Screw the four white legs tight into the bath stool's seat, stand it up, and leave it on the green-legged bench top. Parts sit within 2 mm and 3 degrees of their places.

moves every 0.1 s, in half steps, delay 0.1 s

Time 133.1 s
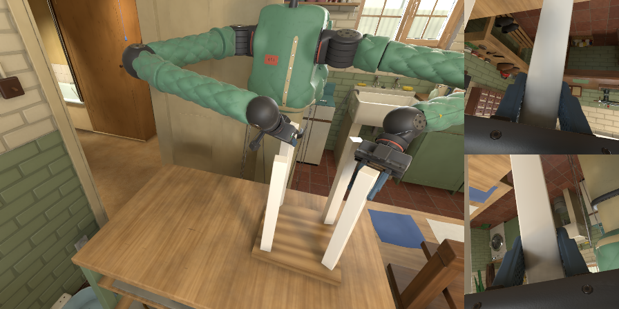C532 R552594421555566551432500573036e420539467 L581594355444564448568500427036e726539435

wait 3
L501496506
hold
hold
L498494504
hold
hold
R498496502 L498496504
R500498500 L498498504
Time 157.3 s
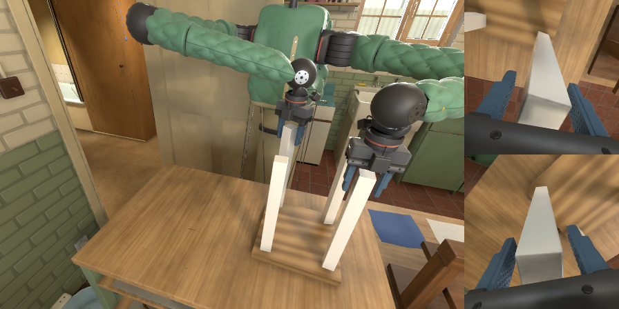C532 R551592420499600500574501433060e434509458 L581592356500600500598500481060e697532407

R498498502500386500500 L498496504500386500500
R500496502500388500500 L498496502500388500500
R500498504500388500500e504516496 L500496504500388500500e487504493
R498496504500398500500 L498496504500398500500
R498496504500414500460 L498496504500414500460
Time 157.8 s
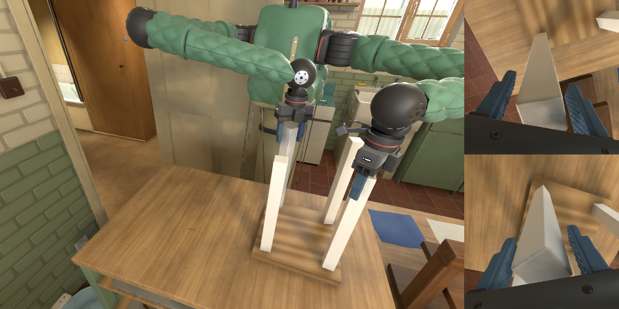C532 R551592420500600500596500527060e433512458 L581592356500600500569500573060e697532407

R498498504500446500460 L498496504500446500460
R500498502500478500460 L498496504500478500460
L498498504500496500460
R500496504500508500500 L498498504500510500464
R498498504500540500500 L500498502500540500500
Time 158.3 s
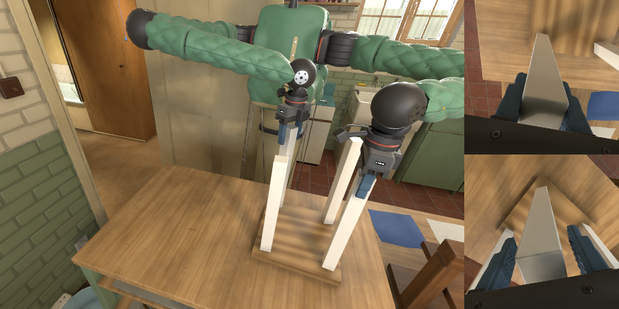C532 R551592420500600500583500556052e433513458 L581592356500600500542500591036e697533407

R498498504500574500460e508498495 L500498502500574500500e491498491
R498498504500598500500 L498498504498598500500
R498498504500608500500 L498498504498610500500
R498498502500614500500 L498498502498612500500e489506493
R498498502500616500500 L498498500500614500500
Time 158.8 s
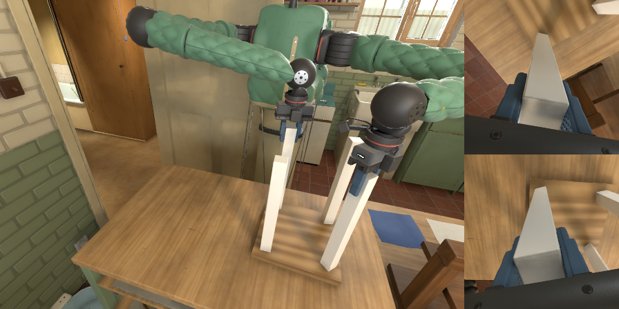C532 R551592420500600500599500484036e433512458 L581592356500600500593500537036e697532407

R498498504500612502500e510494495 L498498502498612500500e489500493
R498498504500612500500 L498498504498612500500
R498498504500614500500 L498498504498614500500
R498498504500612500500e508496495 L498498502498612500500e491502491
R498498504500612500500 L498498502498612500500
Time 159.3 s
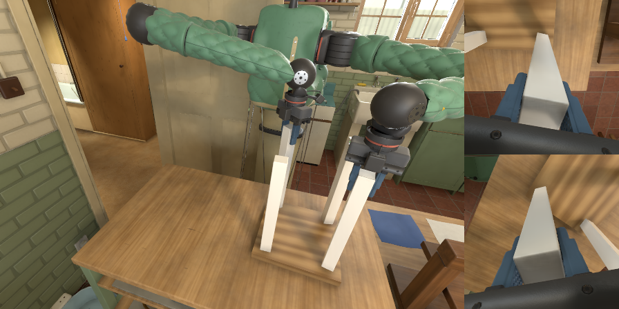C532 R551592420500600500548500412036e433510458 L581592356500600501586500449036e697532407

R500498504500612500500 L498498502498614502500
R500498502500614500500e508496495 L498498504498614502500e493502493
R500498502500614500500 L498498502498614502500
R498498504500612500500 L496498502498612502500
R498498504500612500500e506496497 L496498504500612502500e489502493
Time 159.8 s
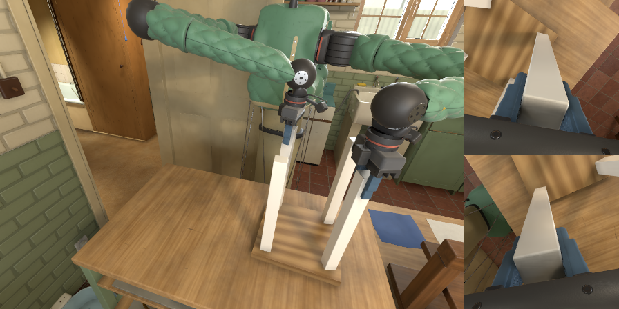C532 R551592420500600500442500419036e435506458 L582592356500600500492500400036e697531407

R498498502500612500500 L496498504500612502500
R500498502500612500500 L498498504500612502500
R500498504500612500500 L498498504500612502500e489504493
R500498504500612500500e512490495 L498498504500612502500
R498498504498612500500 L498498504500614502500
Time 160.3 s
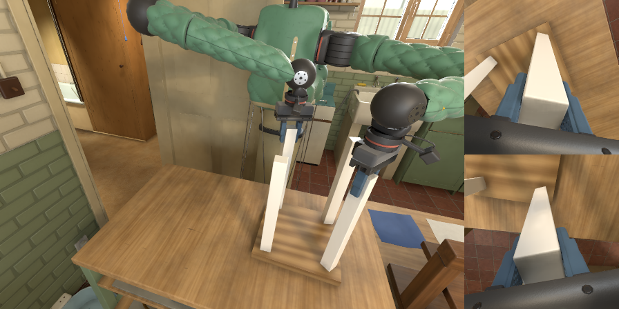C532 R551593420500600500400500506036e435503458 L582592356500600500411500454036e697531407

R498498502498612500500 L498498504500612502500
R498498502500606500500 L498498504500606500500
R498498502500586500500e512496495 L496498504500586500500e489502491
R498498502498548500500 L498498502500548500500
hold
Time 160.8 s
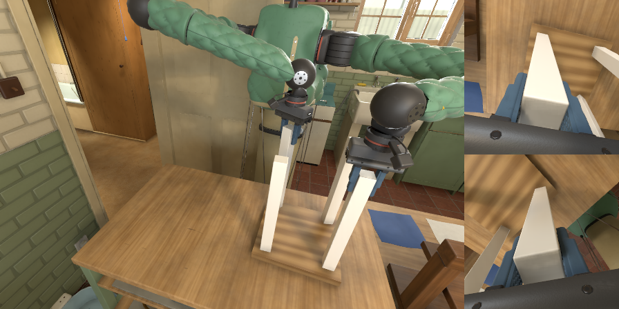C532 R551593420500600500441500581036e436499458 L581592356500600500408500539036e697531407

hold
L498498504
R498498502498498500524 L498498504500496500524
R498498502498490500500 L498498504500490500500
R498498504498476500500 L498498504500476500500
R500498504498450500500 L498498504500450500500
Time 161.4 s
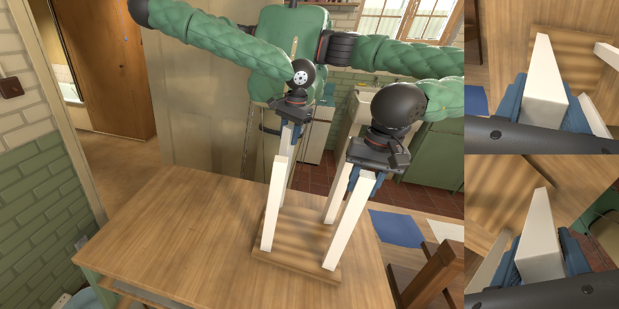C532 R551593420500600500441500581050e437498458 L581592356500600500408500539036e697531407

R500498504500424500500 L498498504500422500500
R500496504500406500500e499522494 L498496504500404500500e489504493
R498496504500394500500 L498496504500392500500
R498496504498390500500 L498494502500388500500
R498498504500388500500e499526494 L498496504500388500500e489504493
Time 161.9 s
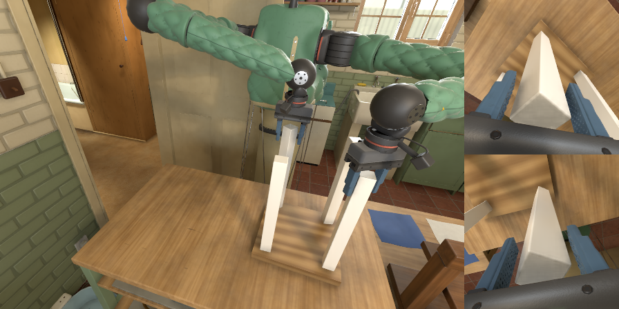C532 R551593420500600500403500524060e436501458 L581593356500600500404500471060e697531407

R498498504500388500500 L498496502500388500500
R500498504500386498500 L498496502500386500500
R500498504500386498500e500522496 L500498504500388500500e489504493
R498496502500388500500 L498496504500390500500
R498496502500390500500 L498496504500390500500
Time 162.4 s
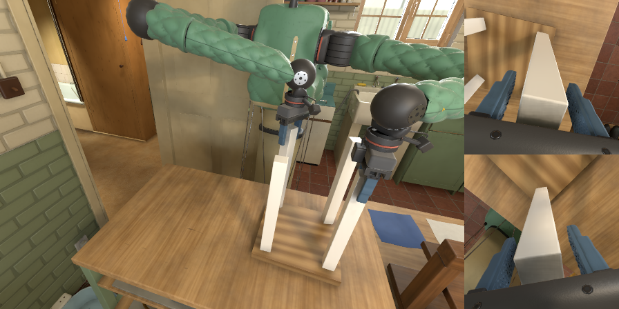C532 R551593420501600500422501437060e434506458 L581593356500600500466500406060e697532407

R498498504500388500500 L498498504500386500500e487504491
R498498504500388500500 L500496504500388500500
R498498504500388500500e502514496 L498494502500388500500
R498498504500386500500 L498496504500386500500
R500496504500388500500 L498496504500388500500e487502491
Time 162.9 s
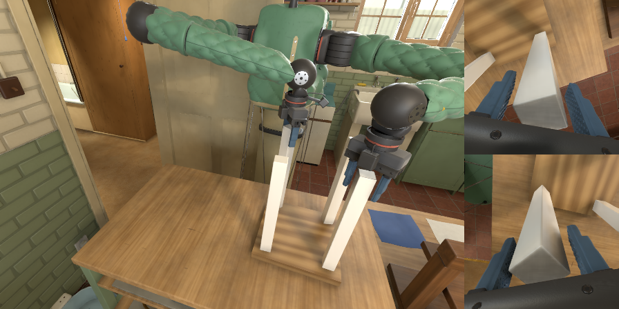C532 R551593420500600501521501402060e434509458 L581593356500600500569500427060e698532407

R500496504500386500500 L500496504500386500500
R498498504500386498500 L500496502500386500500
R498498502500390498500e500516498 L498498504500388500500e485506493
R498498502500388500500 L496496504500388500500
R500496502498386500500 L498496504500386500500
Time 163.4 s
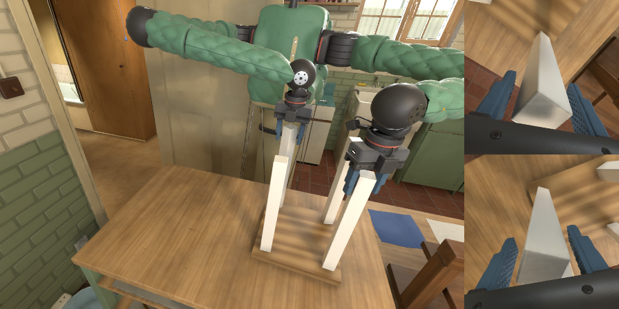C532 R551593420500600500594500466060e433511458 L582593356500600500598500520060e697532407

R500498504500390500500 L500498504500392500500e489508493
R498496504500402500500 L500496502500402500500
R498498504500428500460 L498496504500426500460
R498500504500462500460 L498498504500462500460
R500496504500488500460 L498496504500488500460
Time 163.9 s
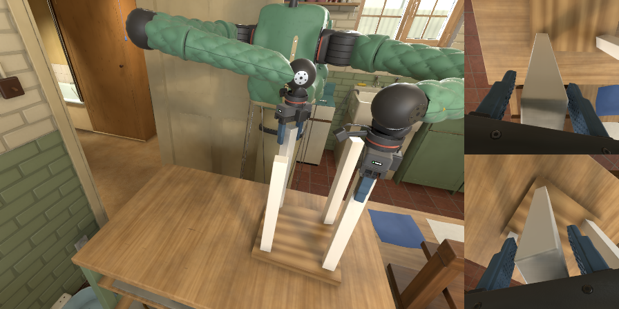C532 R551593420500600500586500552054e433513458 L581593356500600500546500589060e697533407

R500496504500500500464 L498496502500500500460
R498496504498520500500 L498496504500520500463e487500491
R498496502500554500500e504498498 L498496504498556500500
R498496502500586500500 L498496504498586500500
R498496504500602502500 L498496502500602500500e487502491
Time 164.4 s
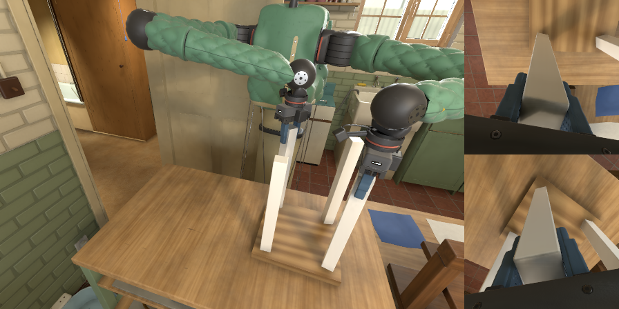C532 R551593420500600500591500541036e433513458 L581593356500600500557500582036e697533407

R498496504500610502500 L498496502500610500500
R498496502500612500500 L498496504498612500500
R498496504500612502500e508498495 L498496504498612500500e489500493
R498496504500612502500 L498496502498612500500
R498496504500614502500 L498496502498614500500
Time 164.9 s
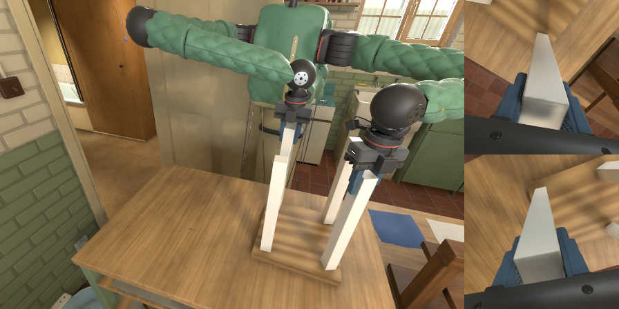C532 R551593420500600500586500448036e433511458 L581593356500600500600500500036e697532407

R498496504500612500500e510498495 L498496502498612500500e491502491
R498496504500612500500 L498496502498612500500
R498496504500610500500e512494495 L498496502498610502500
R498496504500612500500 L498496504498612502500
R500496502500612500500 L498496504498612502500e489498493
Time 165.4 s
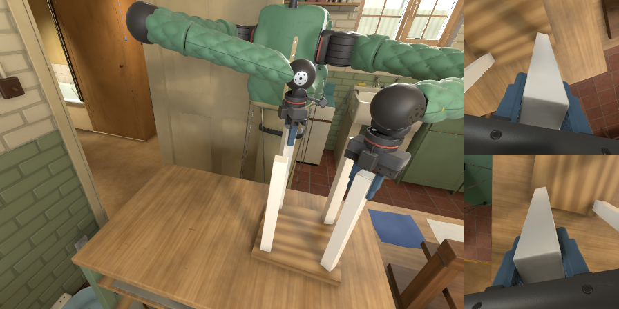C532 R551593420500600500501500400036e434508458 L582593356501600500552500415036e697532407

R500496502500614500500 L496496504498614502500
R498496504500614500500e510496495 L496496502500614502500
R498496504500610500500 L498496502500610502500
R498496504500612500500e506492497 L498496504500612502500
R500496504500612500500 L498496504500612502500
